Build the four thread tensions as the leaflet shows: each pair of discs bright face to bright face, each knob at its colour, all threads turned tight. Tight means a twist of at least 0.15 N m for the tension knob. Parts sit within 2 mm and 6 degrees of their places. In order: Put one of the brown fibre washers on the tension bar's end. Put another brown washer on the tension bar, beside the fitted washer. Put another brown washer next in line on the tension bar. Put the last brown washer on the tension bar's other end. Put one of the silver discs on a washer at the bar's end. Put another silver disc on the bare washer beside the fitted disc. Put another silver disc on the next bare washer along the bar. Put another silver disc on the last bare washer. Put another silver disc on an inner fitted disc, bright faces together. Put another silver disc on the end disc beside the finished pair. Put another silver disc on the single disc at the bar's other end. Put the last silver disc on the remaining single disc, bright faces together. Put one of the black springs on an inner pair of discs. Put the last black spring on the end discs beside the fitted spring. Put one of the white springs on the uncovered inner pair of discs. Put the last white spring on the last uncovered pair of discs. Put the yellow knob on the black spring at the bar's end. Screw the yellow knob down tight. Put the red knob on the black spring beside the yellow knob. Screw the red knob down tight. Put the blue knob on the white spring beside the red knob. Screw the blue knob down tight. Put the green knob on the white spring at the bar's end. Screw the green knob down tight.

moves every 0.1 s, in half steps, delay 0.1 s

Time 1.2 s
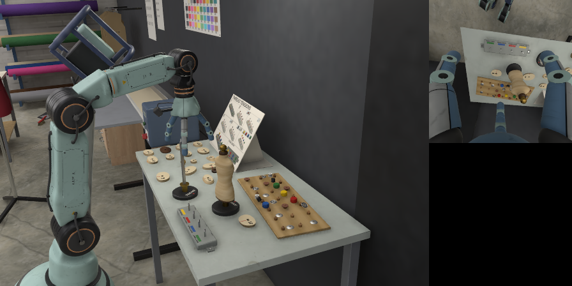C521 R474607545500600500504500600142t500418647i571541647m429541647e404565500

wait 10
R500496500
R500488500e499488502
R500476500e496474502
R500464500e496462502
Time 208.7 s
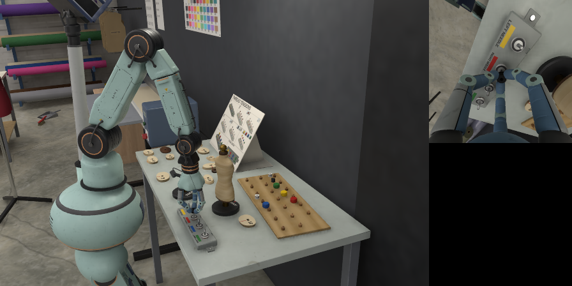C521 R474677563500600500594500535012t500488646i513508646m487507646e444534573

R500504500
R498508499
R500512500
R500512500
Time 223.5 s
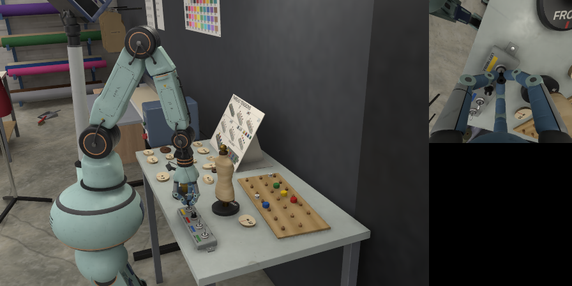C521 R468677577500600500594500535012t500488646i512508646m486508646e442533581

hold
hold
R500504500
R500510500
R500512500
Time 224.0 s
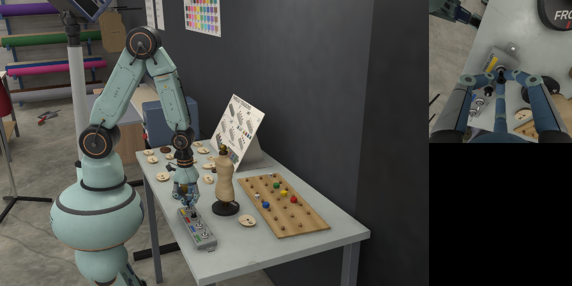C521 R468679577499600500594500535012t500488646i512508646m486508646e443533580

R500512500
R500512500
R500512500i485492491m516492490
R500508500
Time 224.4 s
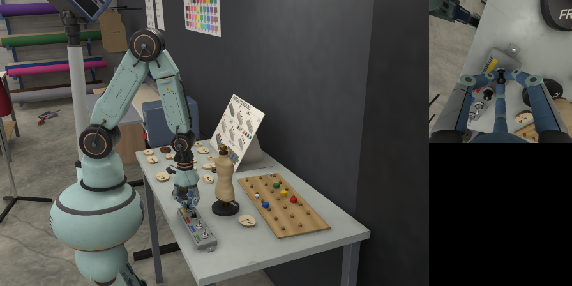C521 R468681577499600500594500535012t500488646i512508646m487508645e446535580

R500506500
hold
hold
hold
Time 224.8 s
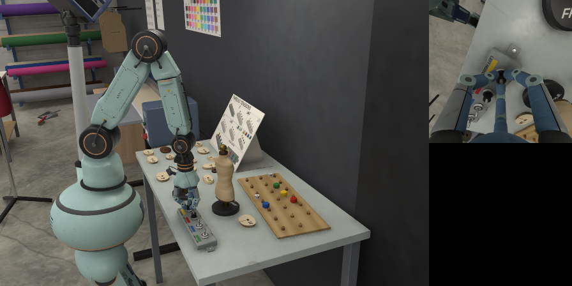C521 R468682577500600500594500535012t500488646i512508646m487508645e447536580

Rt500505498i492496496m508495496
Rt500499500i499500500m501500500
Rt500498500i502501500m498501500
Rt500496500i503502500m497502500
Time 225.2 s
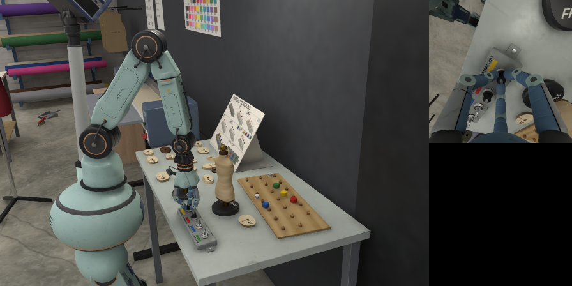C521 R468682577500600500594500535016t500486646i514509646m485509646e447536580

Rt500491500i506504500m493504500
Rt500491500i507503500m493504500
Ri504502500m497501500
Rm500500501
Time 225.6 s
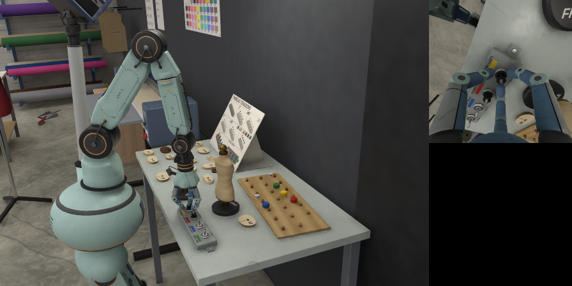C521 R468682577500600500594500535031t500477646i520512646m479513646e447536580

R500492500m501499501
R500478500
R502468497
R503464490
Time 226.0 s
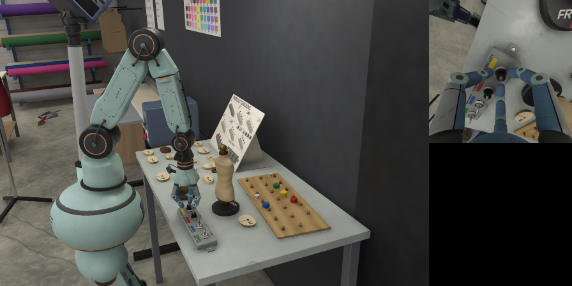C521 R468677577500600500594500535030t500477646i520512646m480512647e442533580

R512466475
R525468456500502500500
R536472440500504500500
R547476433
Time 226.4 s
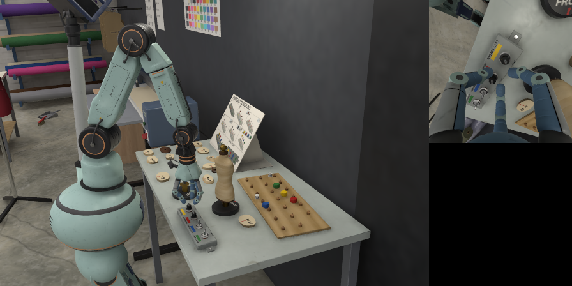C521 R475670567500600501594500534030t500477646i520512646m480512647e437530577

R555480432498504499500
R561482433497506501500
R566484436499506502500
R573486440500508500500
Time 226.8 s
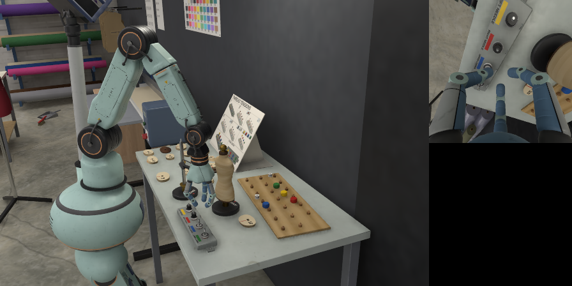C521 R489666552499600501595501530030t500477646i520512646m480512647e441533570

R579490446498510499500
R583492455498512499500
R590494463498516499500
R591498473498520499500
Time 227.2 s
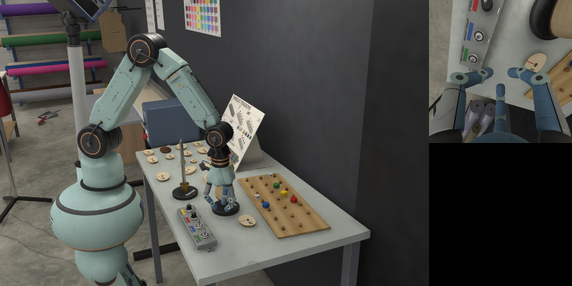C521 R507664543499600500598501519030t500477646i520512646m480512647e450539565

R594502489498532499500
R596502506499548497500
R588502527499552497500
R575502547499542497500
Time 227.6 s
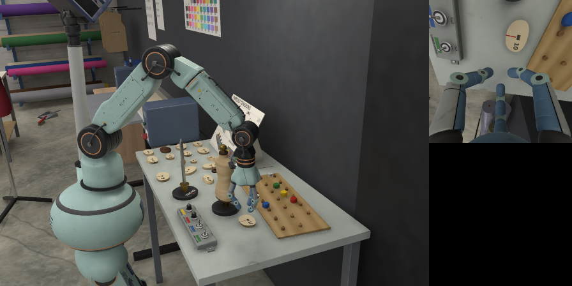C521 R527664547499600500599501486030t500477646i520512646m480512647e460548565

R561504560501530498500
R549506571501520498500
R540508580500514500500
R530508586500512500500
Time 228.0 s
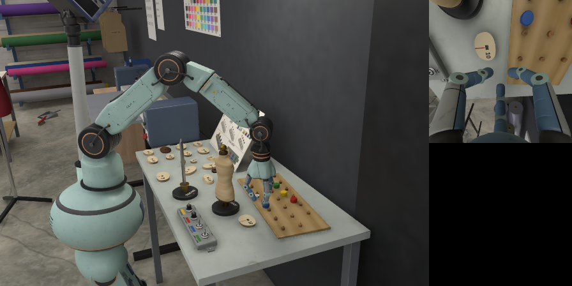C521 R537666563499600500596501472030t500477646i520512646m480512647e466554572

R520510590501510498500
R513512590501508498500
R504514590501506498500
R498516593500504500500
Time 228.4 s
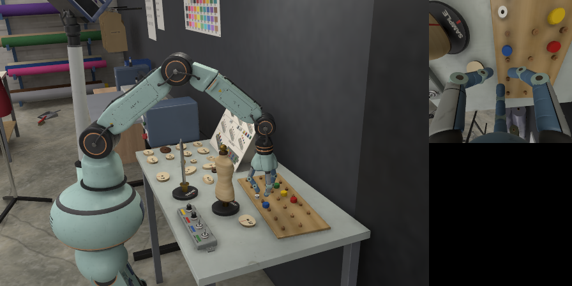C521 R539668583500600500594500466030t500477646i520512646m480512647e468556582

R491518589500504500500
R486520582
R484520565501502498500
R485520547
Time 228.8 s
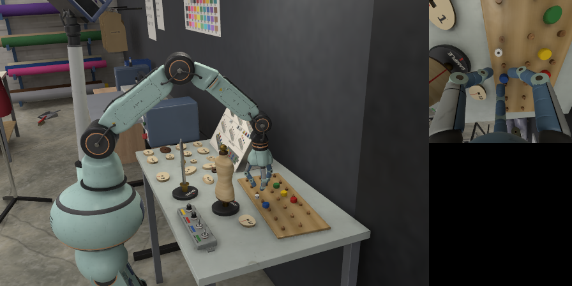C521 R536673599500600500593500464030t500477646i520512646m480512647e468556590

R490520529
R495518513
R500512504
R500508500
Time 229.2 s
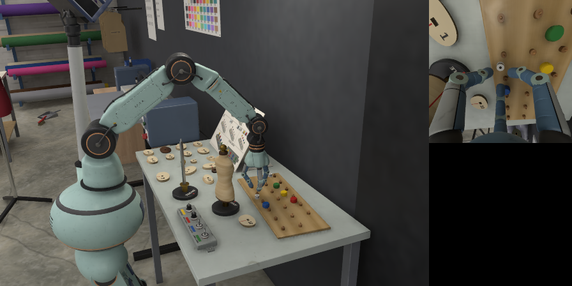C521 R535676602500600500593500464030t500477646i520512646m480512647e469558592

hold
hold
hold
R500512500500504500500
R500524500500506500500
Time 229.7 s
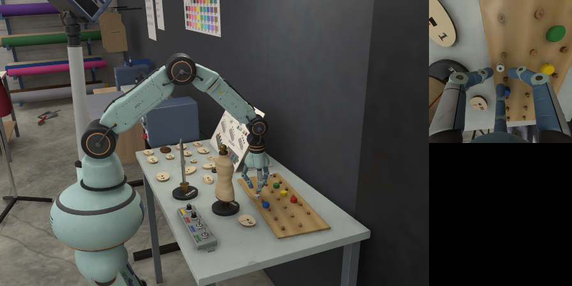C521 R535677601500600500593500463030t500477646i520512646m480512647e470558592

R501532498
R501532498500502500500
R500528500
R499520502
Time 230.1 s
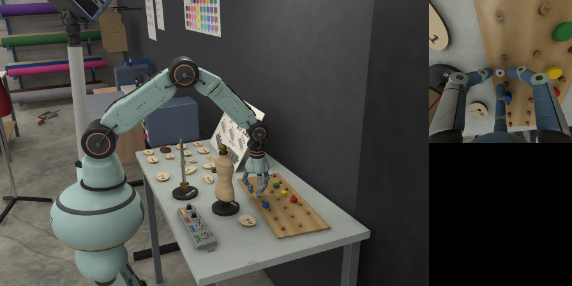C521 R535684601500600500592500461030t500477646i520512646m480512647e472562593

R500514500
R500510500
R500504500
hold
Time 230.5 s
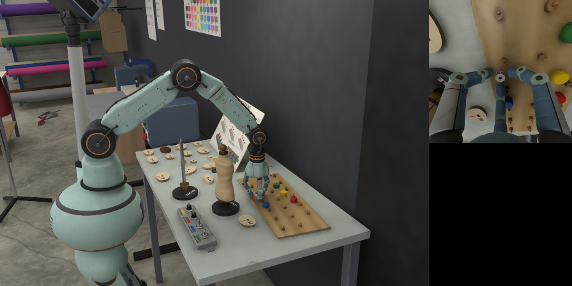C521 R535686601500600500592500461030t500477646i520512646m480512647e473564593

hold
Rt500504500i497498500m504497500
hold
Rt500504501m504497500
Rt500504501i497498501m505497500
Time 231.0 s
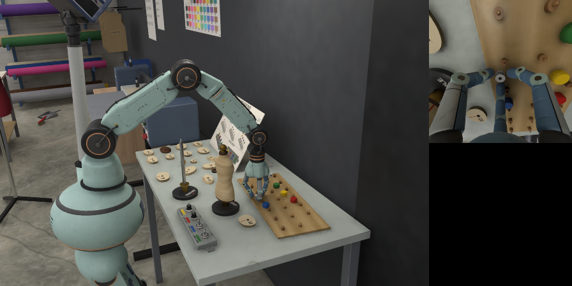C521 R535686601500600500592500461023t500480646i517510646m484509647e473564593

Rt500505500i497498500m505498500
Rt500506500i496497500m505498500
Rt500506500i496497500m505497500
Rt500501499i499499499m502499499
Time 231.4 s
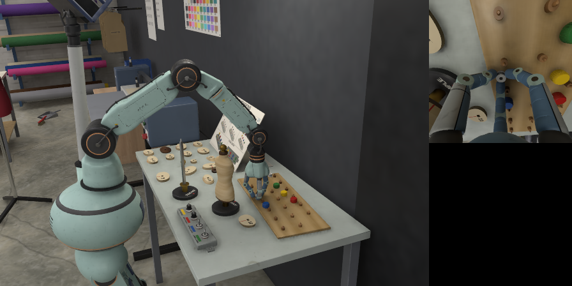C521 R535686601500600500592500461015t500485647i515509647m488508647e473564593

Rt500505497i493496496m508495495
Rt500510494i486492492m514492491
Rt500513493i483491490m516490489
Rm515491491
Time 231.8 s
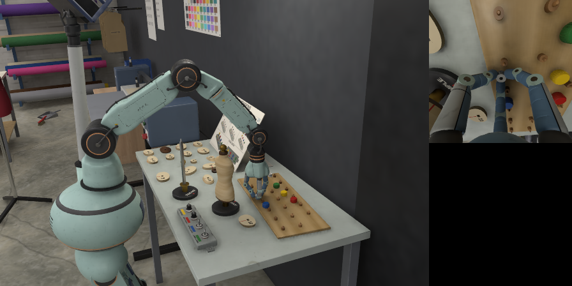C521 R535686601500600500592500461012t500486646i514508646m489507646e473564593

Ri484492491
hold
hold
R500492500
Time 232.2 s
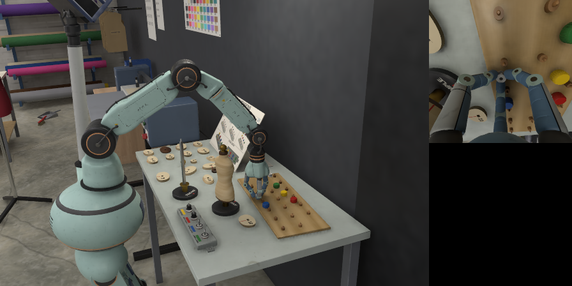C521 R535686601500600500592500461012t500486646i513508646m489507646e473564593

R500482500
R501472498
R501464494
R506460478500498500500
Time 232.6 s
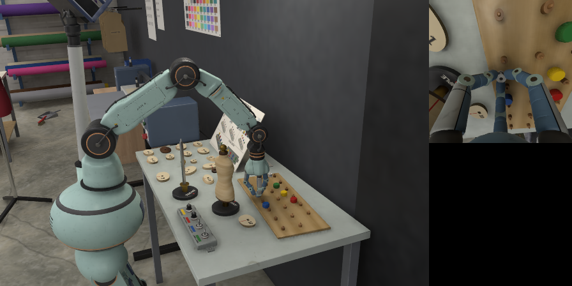C521 R535680601500600500592500461012t500486646i513508646m489507646e471560592

R510460458
R515458433500496500500
R517458413500492500500
R513462399499490502500
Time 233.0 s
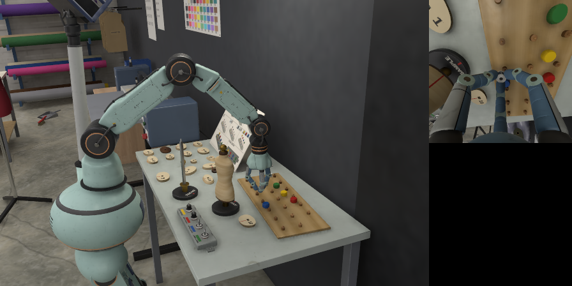C521 R537672590500600500593500464012t500486646i513508646m489507646e469556585

R507470398499488502500
R500478399500484500500
R493484399500480500500
R478490405500476500500
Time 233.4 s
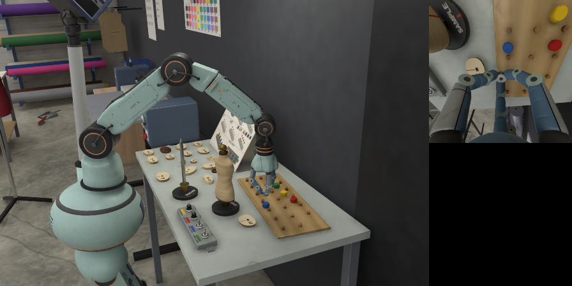C521 R539666568500600501597500474012t500486646i513508646m489507646e468555574

R466494410500470500500
R455498422498456499500
R445500439497448501500
R431500463499452502500
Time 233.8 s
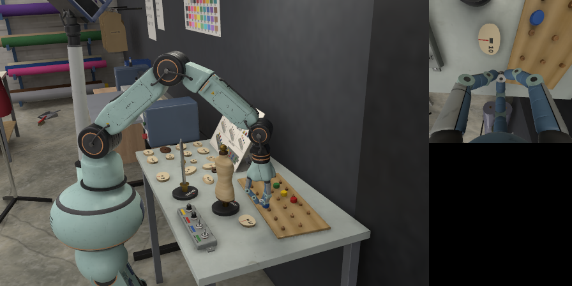C521 R529665548500600500600500507012t500486646i513508646m489507646e463551566

R417502481499460502500
R399504496500470500500
R383508503500480500500
R380512508499488502500
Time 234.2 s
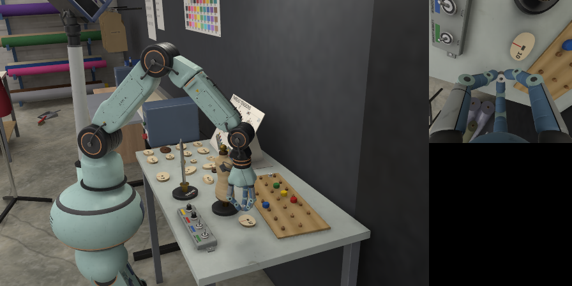C521 R511666545501600500596499529012t500486646i513508646m489507646e452541565

R387514509499492502500
R402514511501494503500
R419514509501496503500
R438518508
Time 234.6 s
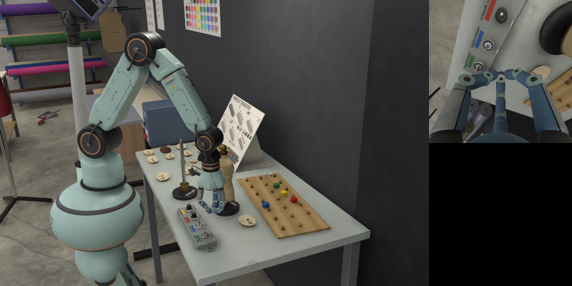C521 R488669547500600500594500534012t500486646i513508646m489507646e443535566

R455520507
R475518504
R490514501
R497512501
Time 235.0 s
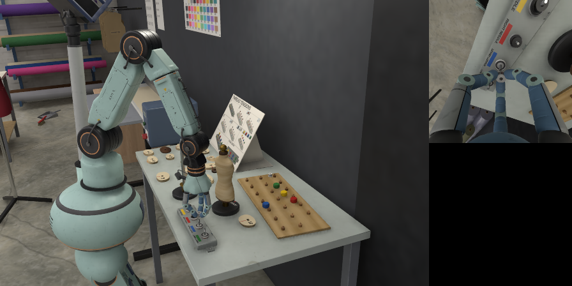C521 R480673548500600500594500535012t500486646i513508646m489507646e443535566

R500508500
R500504500500498500500
hold
hold
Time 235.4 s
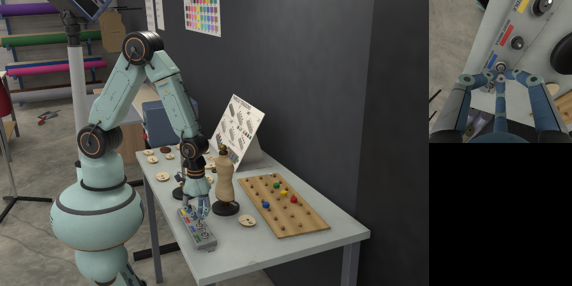C521 R480675548500600500593500536012t500486646i513508646m489507646e444535565

R500502500
R501504498
R501506498
R500506500
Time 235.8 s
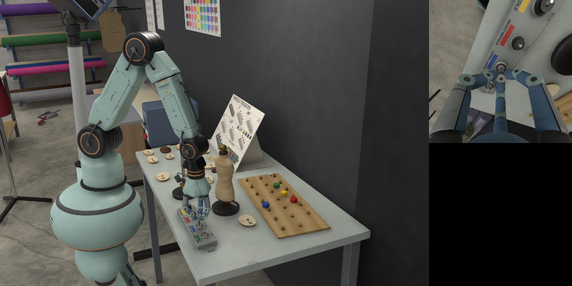C521 R480675548500600500593500536012t500486646i513508646m489507646e445536565

R500506500
R500506500
R500506500
R500506500
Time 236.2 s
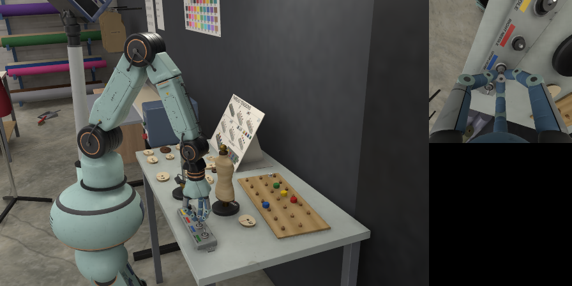C521 R480677548500600500593500536012t500486646i513508646m489507646e446537565

hold
hold
hold
R500504500
R500508500
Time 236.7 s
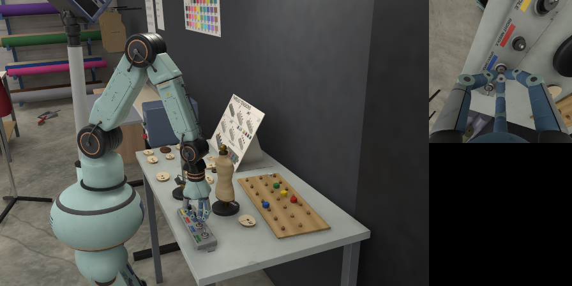C521 R480677548500600500593500536012t500486646i513508646m489507646e446537564

R500512500
R500514500
R500512500
R500510500
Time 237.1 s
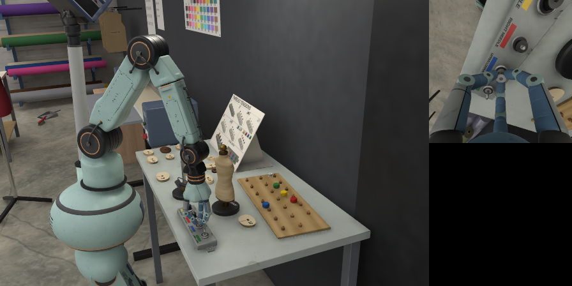C521 R480680548500600500593500535012t500486646i513508646m489507646e448539563

R500508500
R500506500
hold
hold
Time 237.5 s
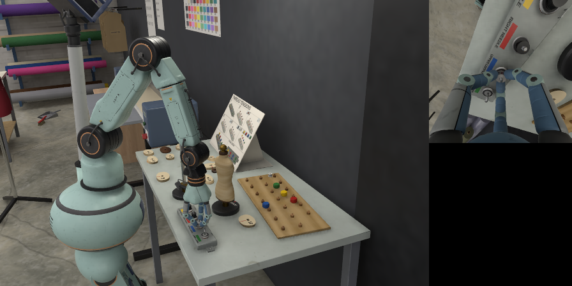C521 R480681548500600500593500536012t500486646i513508646m489507646e449540563

hold
Rt500506497i492495496m508495496
Rt500499500i499500500m501500500
Rt500498500i502501500m498501500
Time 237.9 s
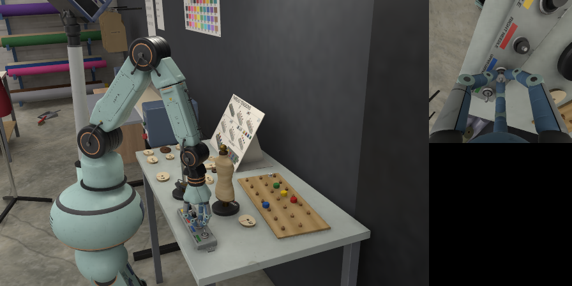C521 R480681548500600500593500536013t500485646i514508646m489507647e449539563

Rt500496500i503502500m496502500
R500502500t500493500i507504500m492505500
Rt500493500m492504500
Ri503502500m495503500
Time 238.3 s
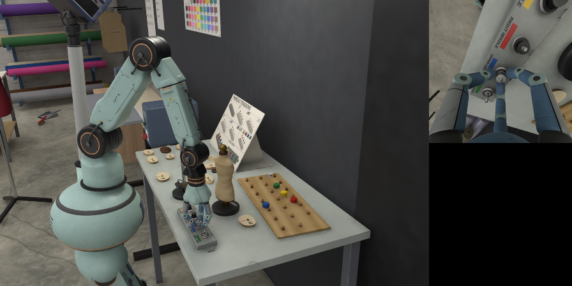C521 R480682548500600500593500536028t500479646i520511646m482511647e450540563

hold
R500492500
R500476500
R504466500
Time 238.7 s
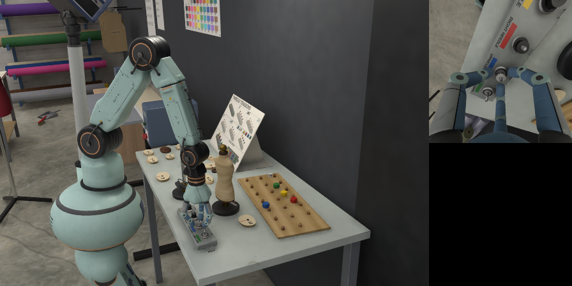C521 R480678548500600500593500536031t500477646i521512646m480512647e448538564

R512466500
R532466500
R556470499500496500500
R580472497500494500500
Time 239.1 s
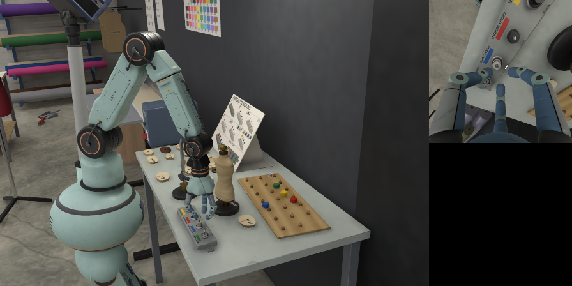C521 R489671548500600500593500537031t500477646i521512646m480512647e445536566

R603472496500492500500
R616474499500488500500
R618480502500484500500
R613484507501482498500
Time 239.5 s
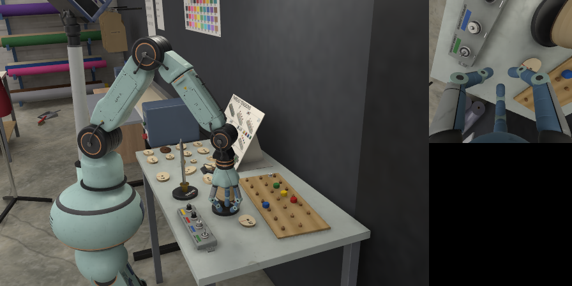C521 R514666548499600500589501546031t500477646i521512646m480512647e454542567

R601490513501482498500
R588494522501480498500
R578498528499476497500
R571500538499474497500
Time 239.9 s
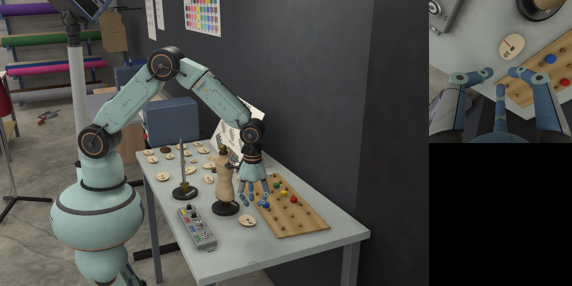C521 R532664554500600500580500560031t500477646i521512646m480512647e463551569

R563504547500472500500
R557506562500468500500
R553506576501462498500
R548504594501454498500
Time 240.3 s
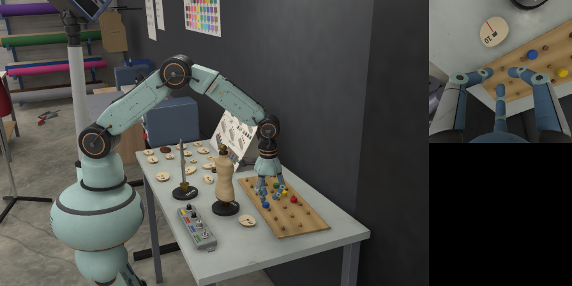C521 R543665566499600500565501576031t500477646i521512646m480512647e470558575

R543502607501448498500
R535500621501442498500
R523498626501440498500
R515498628500444500500
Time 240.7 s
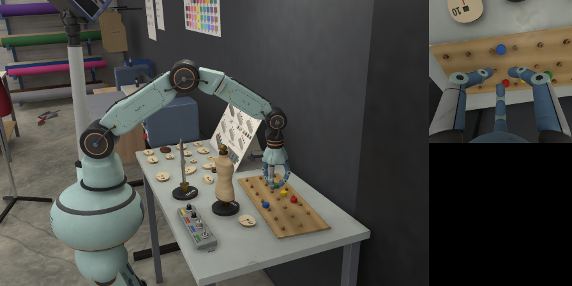C521 R550665591500600500527500596031t500477646i521512646m480512647e474563587

R509502627500454500500
R505508629501464498500
R505512625503476499500
R506516623502482501500
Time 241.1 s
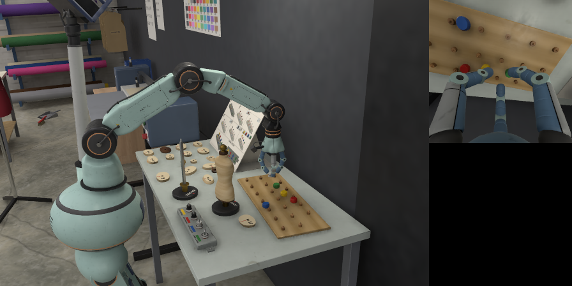C521 R551667622500600500498500600031t500477646i521512646m480512647e475569601

R507520617500486500500
R508522608501490498500
R507522589503494499500
R506522570503496499500
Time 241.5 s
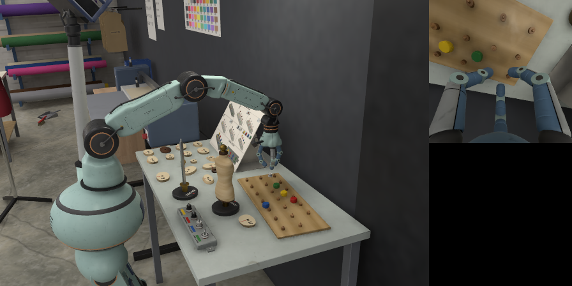C521 R553671644500600500491500600031t500477646i521512646m480512647e476580613

R505522551
R504520534500498500500
R502518517
R502514504
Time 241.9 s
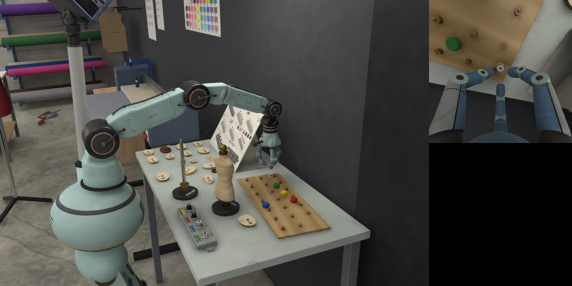C521 R553675651499600499490501599031t500477646i521512646m480512647e477589617

R501510498
hold
hold
hold
R502512501500498500500
